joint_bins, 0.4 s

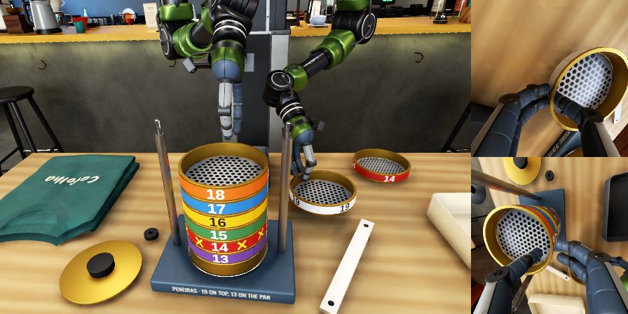R joints -35 2 112 -29 -70 -145, 503 -1 257, 20 0 -98, -98 0 -20, 21, tips 0 -19 145, 12 18 146, -12 18 147. L joints -44 -25 99 -61 -70 -84, 335 160 57, 25 16 -95, 81 51 30, 0, tips 0 8 145, 12 -6 146, -12 -6 146. Torso joints 791. Base. Camera 1022 82 485, -87 -12 -48, -12 99 -3

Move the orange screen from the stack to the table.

128 124 117 124 142 137 23 128 131 127 128 124 128 128 124 128 135 131 115 131 142 133 0 128 128 128 128 128 128 128 128 128 128 128 128 128
